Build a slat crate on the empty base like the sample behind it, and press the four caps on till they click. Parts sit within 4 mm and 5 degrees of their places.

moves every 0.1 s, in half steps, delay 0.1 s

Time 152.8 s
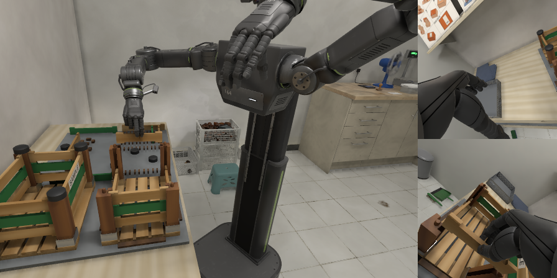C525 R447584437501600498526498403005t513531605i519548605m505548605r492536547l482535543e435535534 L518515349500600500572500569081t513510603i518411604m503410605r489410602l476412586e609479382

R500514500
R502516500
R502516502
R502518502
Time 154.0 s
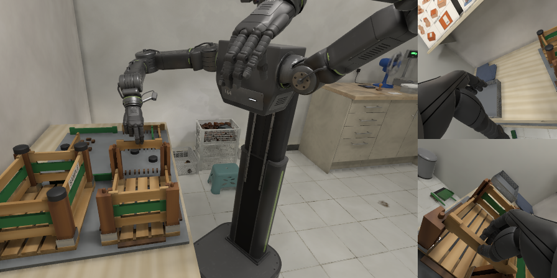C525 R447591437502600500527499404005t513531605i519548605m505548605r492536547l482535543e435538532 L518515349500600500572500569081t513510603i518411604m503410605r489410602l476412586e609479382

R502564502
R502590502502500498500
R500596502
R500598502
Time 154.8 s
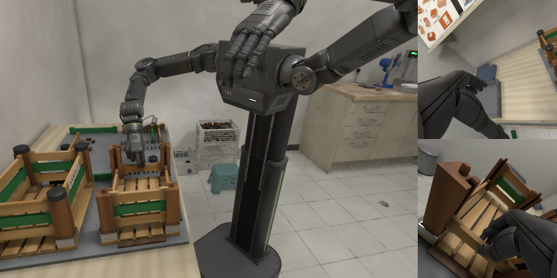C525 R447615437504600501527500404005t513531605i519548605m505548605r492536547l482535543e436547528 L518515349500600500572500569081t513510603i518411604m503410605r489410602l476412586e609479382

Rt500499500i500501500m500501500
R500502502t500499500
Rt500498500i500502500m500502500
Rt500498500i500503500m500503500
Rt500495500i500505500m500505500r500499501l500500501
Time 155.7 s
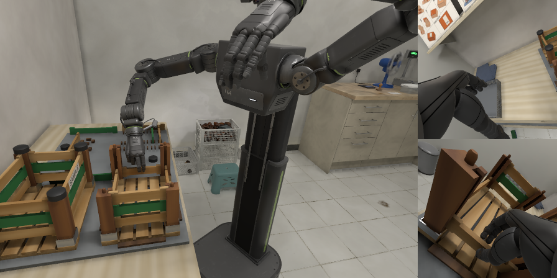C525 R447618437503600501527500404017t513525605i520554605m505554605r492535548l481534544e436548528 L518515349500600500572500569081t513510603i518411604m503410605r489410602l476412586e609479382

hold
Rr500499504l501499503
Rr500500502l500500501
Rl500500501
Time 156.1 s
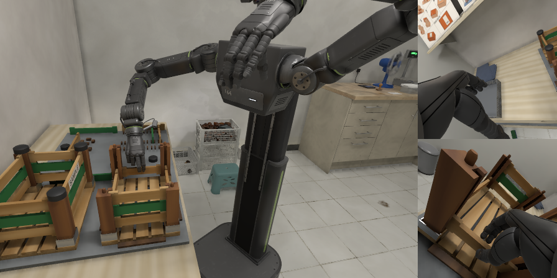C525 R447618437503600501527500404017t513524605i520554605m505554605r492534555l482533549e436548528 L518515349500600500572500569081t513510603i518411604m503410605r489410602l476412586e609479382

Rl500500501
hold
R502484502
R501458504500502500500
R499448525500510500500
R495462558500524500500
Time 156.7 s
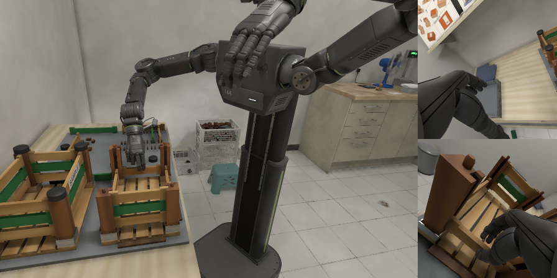C525 R447615437503600501527500404017t513524605i520554605m505554605r492534555l482533550e436547528 L518515349500600500572500569081t513510603i518411604m503410605r489410602l476412586e609479382

R491484587500536500500
R490498604498544500500
R489504608498546500500
R489508608500546502500
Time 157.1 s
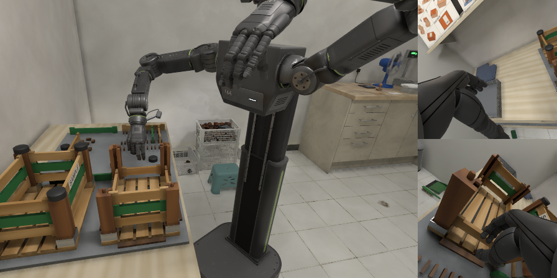C525 R446611448503600500510500400018t513524605i520554605m505554605r492534555l482533550e439542542 L518515349500600500572500569081t513510603i518411604m503410605r489410602l476412586e609479382

R489508606502546502500
R489510606502546500500
R489508606500548500500
R489508608500548500500
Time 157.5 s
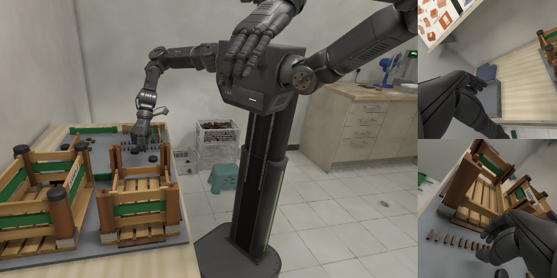C525 R444612466502600499483499402018t513524605i520554605m505554605r492534555l482533550e446536557 L518515349500600500572500569081t513510603i518411604m503410605r489410602l476412586e609479382

R489508608500546502500
R489508608502546502500
R489508606502546500500
R489508606502548500500e551462543
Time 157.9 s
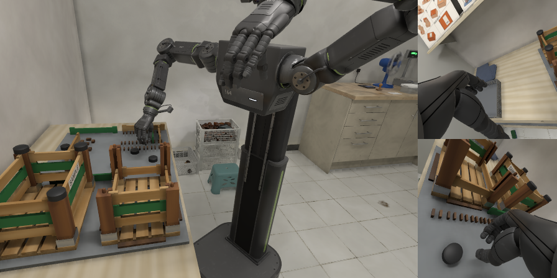C525 R441614485501600499457499410018t513524605i520554605m505554605r492534555l482533550e455527567 L518515349500600500572500569081t513510603i518411604m503410605r489410602l476412586e609479382

R489508606500548500500e558470543
R489508606500548502500
R489508606500546502500
R491510606502546502500
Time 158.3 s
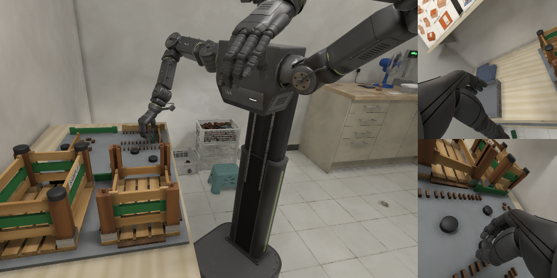C525 R439615503501600499434500425018t513524605i520554605m505554605r492534555l482533550e464520575 L518515349500600500572500569081t513510603i518411604m503410605r489410602l476412586e609479382

R489510606502546500500
R489508608502548500500
R487508609502548500500
R489508608502548502500
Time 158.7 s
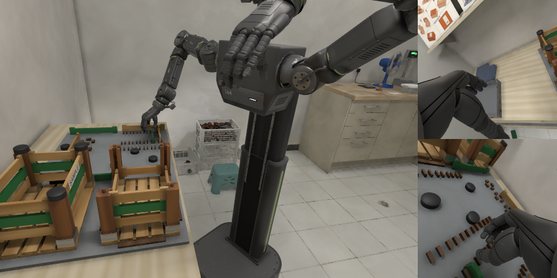C525 R437617520501600499416500446018t513524605i520554605m505554605r492534555l482533550e474517580 L518515349500600500572500569081t513510603i518411604m503410605r489410602l476412586e608479382

R490508600502544502500
R493506587502538500500
R495504564500528500500
hold
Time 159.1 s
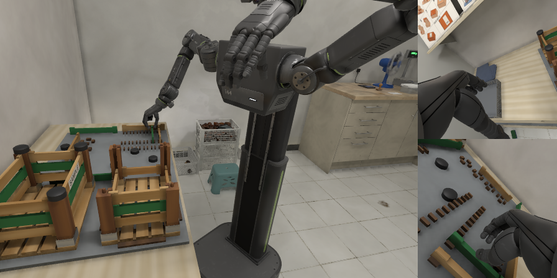C525 R435618537500600500405500469018t513524605i520554605m505554605r492534555l482533550e483516584 L518515349500600500572500569081t513510603i518411604m503410605r489410602l476412586e608479382

R499500515
hold
hold
hold
hold
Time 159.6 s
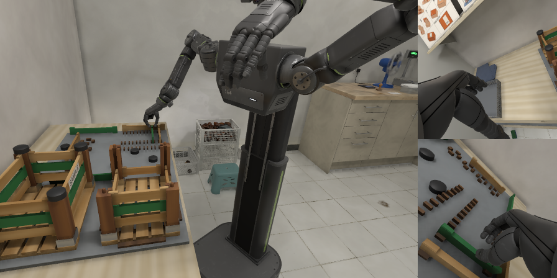C525 R434619542500600500403500476018t513524605i520554605m505554605r492534555l482533550e486516585 L518515349500600500572500569081t513510603i518411604m503410605r489410602l476412586e608479382

hold
R502500498
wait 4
R502510502
R504522501502500500500
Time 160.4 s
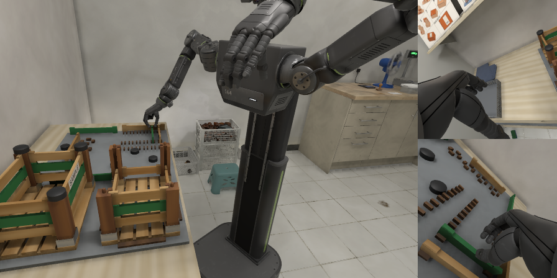C525 R434619542500600500403500476018t513524605i520554605m505554605r492534555l482533550e485516584 L518515349500600500572500569081t513510603i518411604m503410605r489410602l476412586e608479382

R502536502
R502540502t500504500i500497500m500498500
R500538502t500506500i500495500m500496500
R502532502t500506500i500495500m500496500
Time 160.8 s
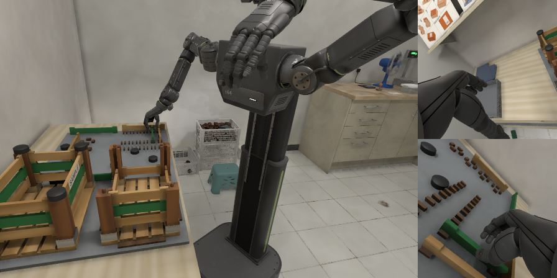C525 R435624542500600500403500476017t513525605i520554605m505554605r492534555l482533550e483520584 L518515349500600500572500569081t513510603i518411604m503410605r489410602l476412586e608479382

R502520500t500506500i500495500m500496501
Rt500506500i500495500m500496500
Rt500501500i500499500m500495500
Rt500504499i500498499m500499499
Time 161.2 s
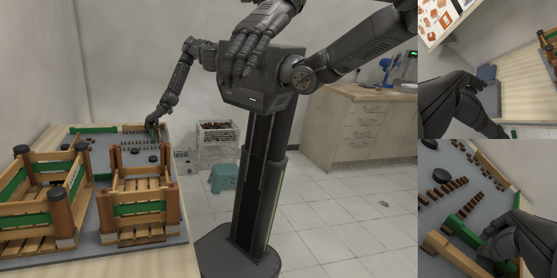C525 R435628542500600500403500476007t513530605i520549606m505550606r492534555l482533550e482524584 L518515349500600500572500569081t513510603i518411604m503410605r489410602l476412586e608479382

Rt501509497i499496499m500497499l500500499
Rt501514495i499494498m500496498r500500497l500500498
R502484500t501515494i499493497m499494497
R502454498t501514495i499492497l501500498
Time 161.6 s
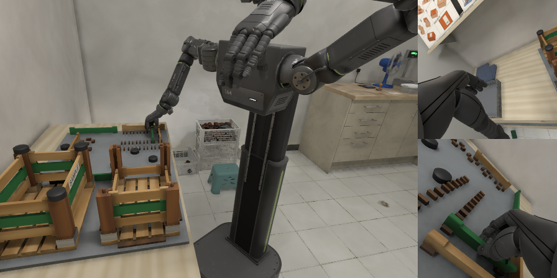C525 R435628542500600501403500476005t513531605i520549606m506549606r492534555l482533549e482524584 L518515349500600500572500569081t513510603i518411604m503410605r489410602l476412586e608479382

R498424482500492502500r500500498l501500498
R493402455500482502500r500500498
R488398423500470500500
R484402399500460500500r499500498l500500498
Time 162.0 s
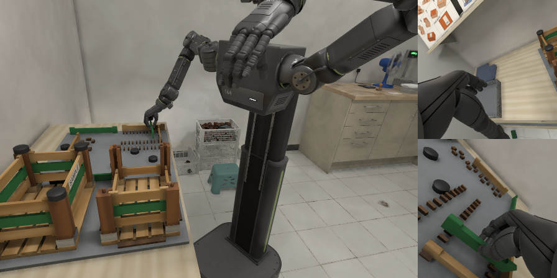C525 R434618539500600501404500472004t512532605i521548606m505549605r492534552l483533547e484516584 L518515349500600500572500569081t513510603i518411604m503410605r489410602l476412586e608478382

R481410387500454500500
R480416382498452500500
R480418380498452500500t502513495r500501498l500501498
R484418381498452500500
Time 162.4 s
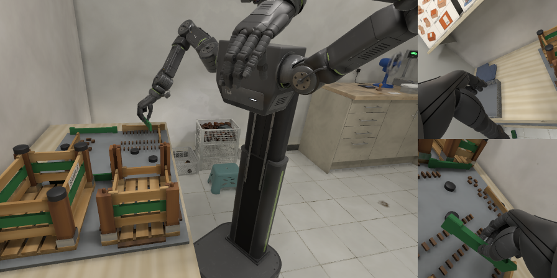C525 R431602522500600501413501450004t512532605i521548606m505549605r491534550l482533545e476504578 L518515349500600500572500569081t513510603i518411604m503410605r489410602l476412586e608478382

R486420380498452500500
R492426379498452500500
R498432380498450500500r500501499l500501499e443438418
R504440381498450500500e446434405
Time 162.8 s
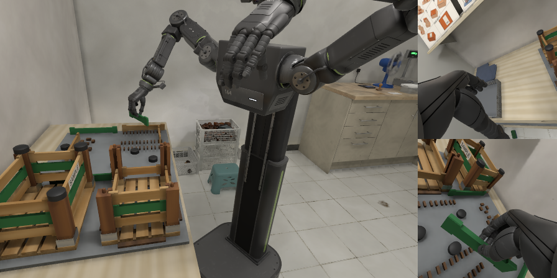C525 R428589502500600501430501429004t512531605i521548606m505549605r492535548l482534544e467495569 L518515349500600500572500569081t513510603i518411604m503410605r489410602l476412586e608478382

R511448383498450500500e450432394
R517456384498450500500e456436384
R526466387498450500500e462442381
R532474387496450501500e467452378
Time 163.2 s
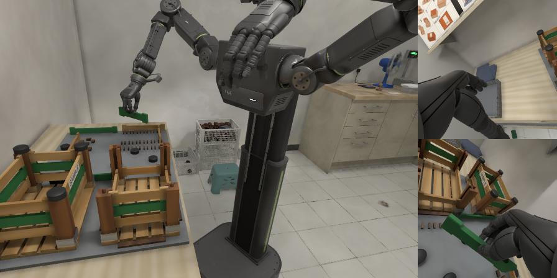C525 R429581482500600502453502412004t512531605i521548606m505549605r492536547l482535543e458483551 L518515349500600500572500569081t513510603i518411604m503410605r489410602l476412586e609479382

R539482390496450499500
R546488393498450498500
R550494396498450498500e482482383
R552496396498450500500e485490387
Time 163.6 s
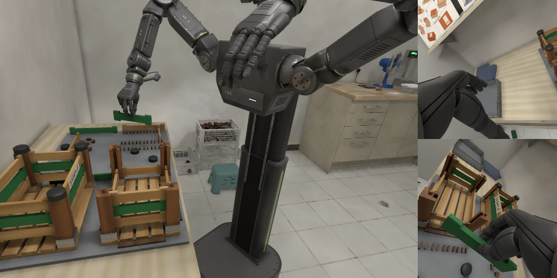C525 R435577463500600501481501402004t512531605i521548606m505549605r492536547l482535543e453476531 L518515349500600500572500569081t513510603i518411604m503410605r489410602l476412586e609479382

R551498398498452500500e481506406
R551498398498452500500e473524428
R544510414498458500500e465542448
R530532439498470500500e459554459
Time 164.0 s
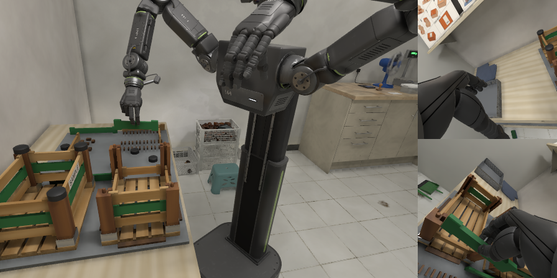C525 R444577445500600501509501400004t512531605i521548606m505549605r492536547l482535543e450475513 L518515349500600500572500569081t513510603i518411604m503410605r489410602l476412586e609479382

R515544464498482500500
R505534485
hold
hold
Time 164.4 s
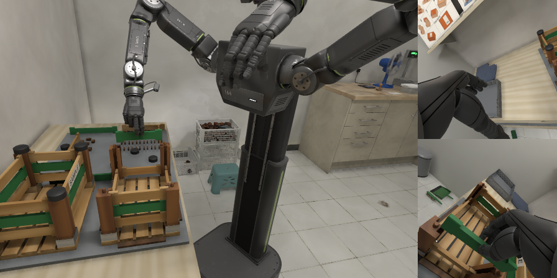C525 R448583437500600501524501403004t512531605i521548606m505549605r492536547l482535543e445483507 L518515349500600500572500569081t513510603i518411604m503410605r489410602l476412586e609479382

hold
Rt503513496i498492497r500501499
hold
hold
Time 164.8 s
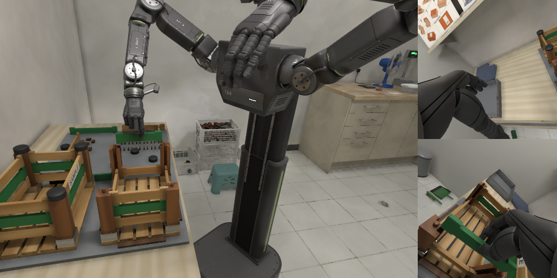C525 R448583437500600500524500403004t513531605i521548606m505549605r492536547l482535543e444484507 L518515349500600500572500569081t513510603i518411604m503410605r489410602l476412586e609479382

R499500504
hold
hold
hold
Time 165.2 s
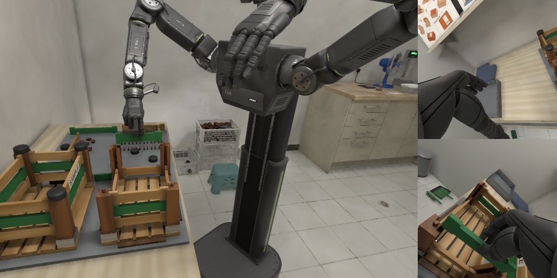C525 R447584437500600500524500403005t513531605i520548606m505549605r492536547l482535543e444484508 L518515349500600500572500569081t513510603i518411604m503410605r489410602l476412586e609479382

R500498502
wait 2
R501504504498502500500
R503508505
R503516505
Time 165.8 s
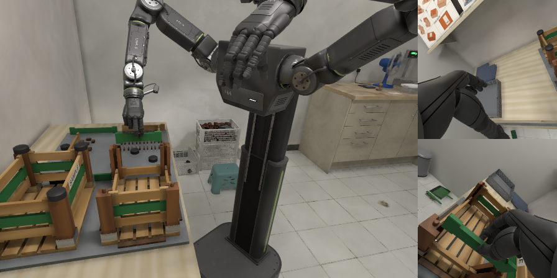C525 R447584437500600500523500403005t513531605i520548606m505549605r492536547l482535543e444484508 L518515349500600500572500569081t513510603i518411604m503410605r489410602l476412586e609479382

R503518504
R502520502
R502518502
R500522502
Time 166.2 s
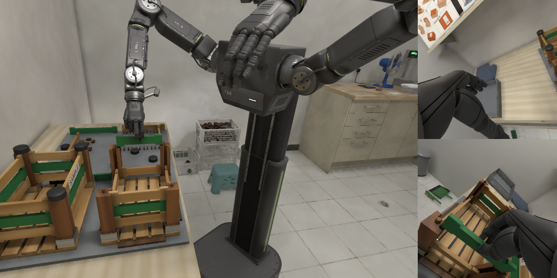C525 R448587437500600500523500403005t513531605i520548606m505549605r492536547l482535543e442487508 L518515349500600500572500569081t513510603i518411604m503410605r489410602l476412586e609479382

R500522502
R500518502
hold
Rt501514495i498491497m500495498
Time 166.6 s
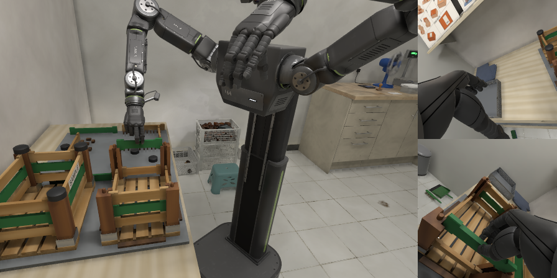C525 R448590437500600500523500403005t513531605i520548606m505549605r492536547l482535543e440490507 L518515349500600500572500569081t513510603i518411604m503410605r489410602l476412586e609479382

hold
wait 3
R502498502
hold
hold
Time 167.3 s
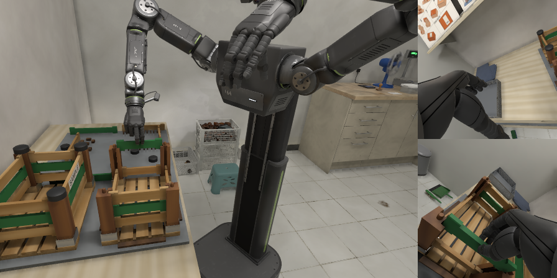C525 R448591437500600499523500403004t513531605i520548606m505549605r492536547l482535543e440490507 L518515349500600500572500569081t513510603i518411604m503410605r489410602l476412586e609479382

R502528502
R502556502
R500580502
R501582504
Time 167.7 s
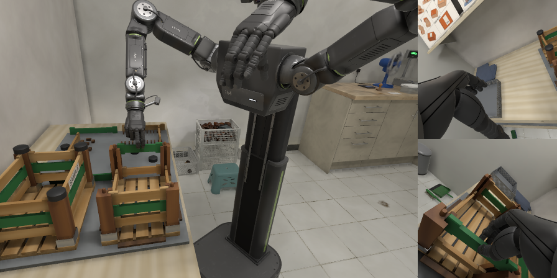C525 R448596437500600500523500403004t513531605i520548606m505549605r492536547l482535543e439493506 L518515349500600500572500569081t513510603i518411604m503410605r489410602l476412586e609479382

R501566504
R503544504t502510497i498494498m500496499
R502524502t501504499i499498499m500499499
R502510502t500499500i500501500m500501500
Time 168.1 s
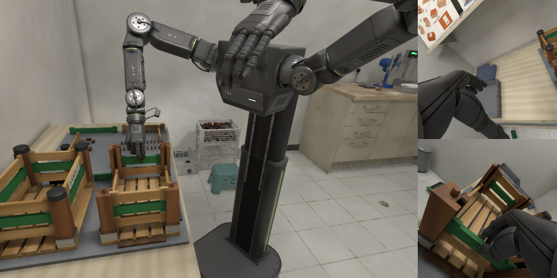C525 R448607437500600500523500403005t513531605i520548606m505549606r492536547l482535543e434504505 L518515349500600500572500569081t513510603i518411604m503410605r489410602l476412586e609479382

Rt500499500
Rt500498500i500502500m500502500
Rt500498500i500502500m500503500
Rt500494500i500506500m500506500r500499501l500500501
Rt500493500i500507500m500506500
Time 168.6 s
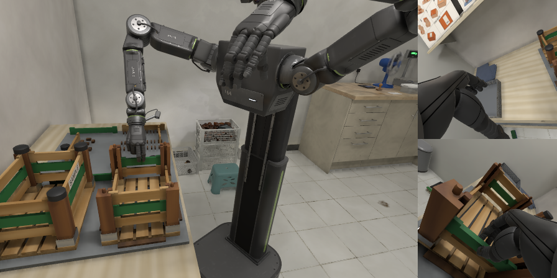C525 R448608437500600499523500403010t512528605i520550606m505551605r492536547l482535543e434506505 L518515349500600500572500569081t513510603i518411604m503410605r489410602l476412586e609479382

Ri500505500m500504500r500499504l500498504
Rt500498500m500501500r500499503l500499503
Rt500500499r500499506l501498505
R500484502
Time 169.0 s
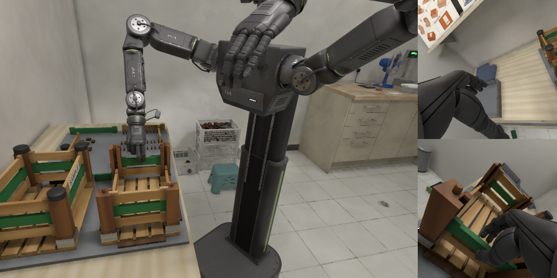C525 R448608437500600499523500403022t512522605i520556606m505556605r492535550l482534546e434506505 L518515349500600500572500569081t513510603i518411604m503410605r489410602l476412586e609479382

R501460504500502500500r500499504l501499503
R492448522500510500500r500500502
R482456553500524500500
R470474582500536500500r500500501
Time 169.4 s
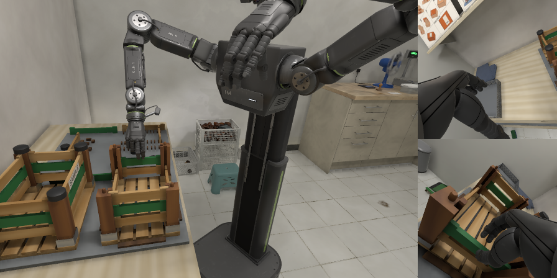C525 R447603438500600499521499402021t512523604i520556606m505556605r492534555l482532549e435501507 L518515349500600500572500569081t513510603i518411604m503410605r489410602l476412586e609479382

R465490597500542500500
R461496602500544500500
R462500604500546500500
R464500603502546500500e523498593
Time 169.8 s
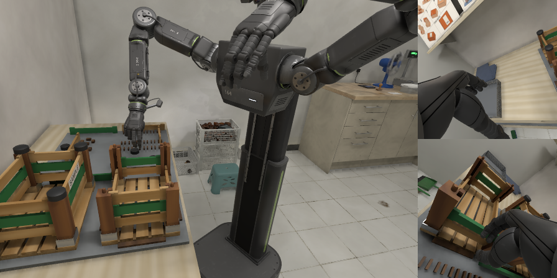C525 R442600452500600499499499400021t512523604i520556606m505556605r492534555l482532550e437499523 L518515349500600500572500569081t513510603i518411604m503410605r489410602l476412586e609479382

R466502603502546500500e528498590
R470504604502546500500e534500587
R474508605502546500500e538506588
R481512608502546500500e542508585
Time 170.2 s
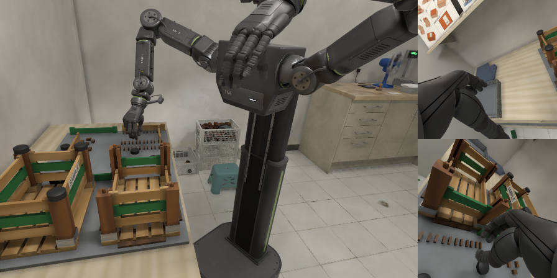C525 R436600469500600499473499404021t512523604i520556606m505556605r492534555l482532550e442499540 L518515349500600500572500569081t513510603i518411604m503410605r489410602l476412586e609479382

R487514609502546500500e545508583
R494518609502546502500e546508574
R498520611502546502500e546506566
R505524613502546502500e546504558
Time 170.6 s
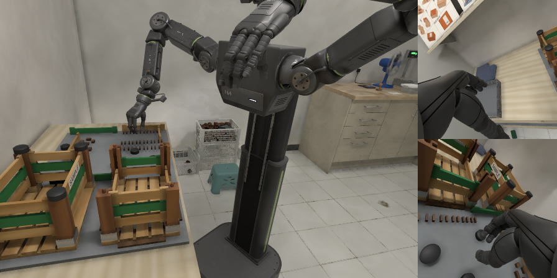C525 R433602487500600499448499414021t512523604i520556606m505556605r492534555l482532550e449501554 L518515349500600500572500569081t513510603i518411604m503410605r489410602l476412586e609479382

R511528616502546500500e545502550
R518532617502546500500
R522534620502546500500
R527536621502546500500
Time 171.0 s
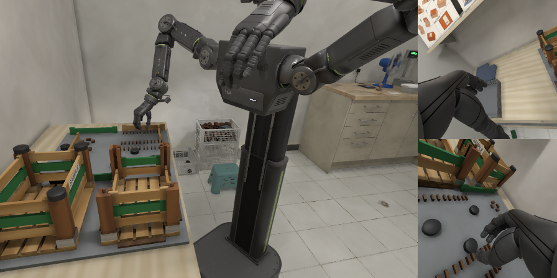C525 R434607505500600499428499431021t512523604i520556606m505556605r492534555l482532550e457502564 L518515349500600500572500569081t513510603i518411604m503410605r489410602l476412586e609479382

R529538623502546500500
R531540622502546500500
R533540622502546500500
R529536614502542500500e508510509
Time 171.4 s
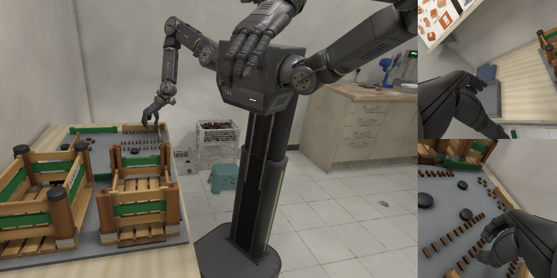C525 R438613525500600499412500452021t512523604i520556606m505556605r492534555l482532550e463503570 L518515349500600500572500569081t513510603i518411604m503410605r489410602l476412586e609479382

R527532601502538500500e503510505
R519522574502528502500
R513512542
hold
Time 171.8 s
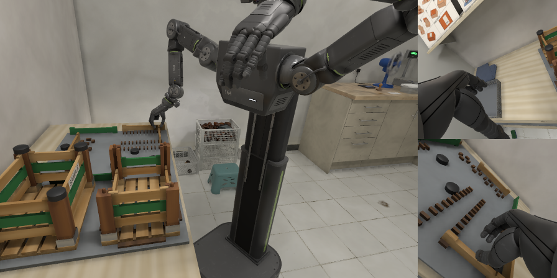C525 R443619542500600499404500473021t512523604i520556606m505556605r492534555l482532550e464505571 L518515349500600500572500569081t513510603i518411604m503410605r489410602l476412586e608479382

hold
R502500502
hold
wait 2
R502510502
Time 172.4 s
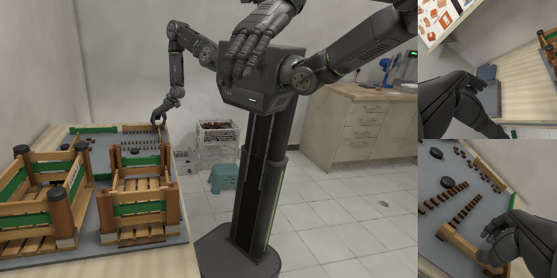C525 R443620544500600500403500476021t512523604i520556606m505556605r492534555l482532550e464505571 L518515349500600500572500569081t513510603i518411604m503410605r489410602l476412586e608479382

R502522502
R502536502
R500542502t500502500i500495499m500497500
R502540500t500504500i500493499m500495500
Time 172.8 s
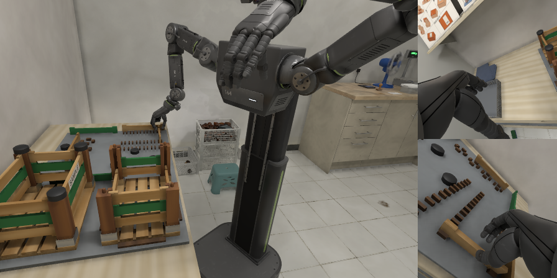C525 R443624544500600500403500476021t512523604i520556606m505556605r492534555l482532550e463508571 L518515349500600500572500569081t513510603i518411604m503410605r489410602l476412586e608479382

R502532500m500495500
R502520500t500504500i500495500m500495500
R502508500500502500500t500504500i500496500m500495500
Ri500496500m500495500
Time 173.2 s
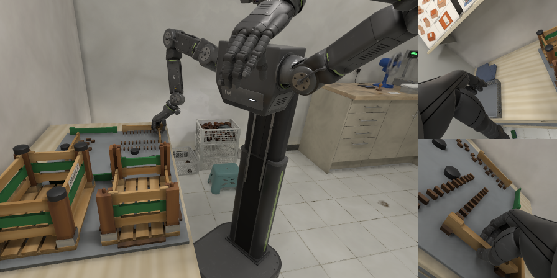C525 R443629544500600500403500476010t513527604i520549605m505550605r492534555l482532550e461514571 L518515349500600500572500569081t513510603i518411604m503410605r489410602l476412586e608479382

Rt500504500i500495500m500495500
Rt500501500i499499500m500499499
R502500502t501506498i499498499m500498498r500500499
R502484502t501510496i498496498m500496497r500500497l500501498
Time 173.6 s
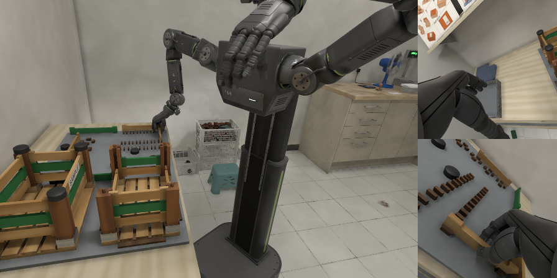C525 R443629544500600500403500477007t512528605i520547606m505547606r492534555l482532550e460515571 L518515349500600500572500569081t513510603i518411604m503410605r489410602l476412586e608479382

R502456500500498500500t501512496i499495498m500494498l501500498
R500426490498492498500m500494498
R494406471496480499500i499494498r500500498l500500498
R490402453493468497500m499494497r500500498l500500498
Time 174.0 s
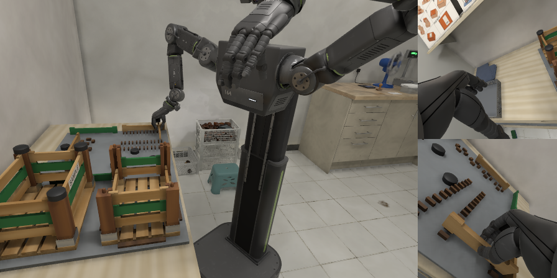C525 R443622543501600499403500474005t513530604i520547605m506547606r492534553l483533548e463509571 L518515349500600500572500569081t513510603i518411604m503410605r489410602l476412586e608479382

R486410440491460498500r500500498
R482420432491456496500r500500498l500500498
R481426428489454494500
R481428428489454494500r500500498l500501498
